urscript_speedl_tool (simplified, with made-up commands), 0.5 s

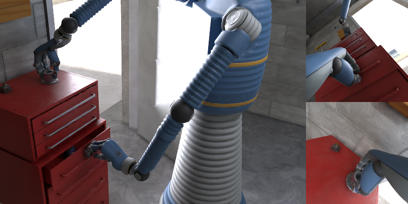R -546 748 1765, 0 100 0, -93 0 37, 48, tips 27 36 198, 37 110 199, 7 111 199, -22 106 194. L -280 1130 1578, -75 50 43, 43 87 -25, 2, tips 27 -62 198, 37 -90 200, 7 -91 200, -22 -93 194. Camera 1173, 1 46 89, 100 -3 0

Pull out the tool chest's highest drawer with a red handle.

right: speedl(in_tool([0.004, -0.028, -0.080, 0.00, 0.00, 0.00]), a=5)
right: rq_move(199)
right: set_thumb([0.000, 0.002, -0.001])
right: set_index([0.000, -0.003, -0.001])
right: set_middle([0.000, -0.005, -0.001])
right: set_ring([0.000, -0.002, 0.000])
left: speedl(in_tool([0.001, 0.035, -0.063, 0.00, 0.00, 0.00]), a=5)
left: rq_move(255)
left: set_thumb([0.001, -0.021, -0.010])
left: set_index([-0.001, 0.011, -0.005])
left: set_middle([0.002, 0.007, -0.003])
left: set_ring([0.000, 0.003, -0.001])
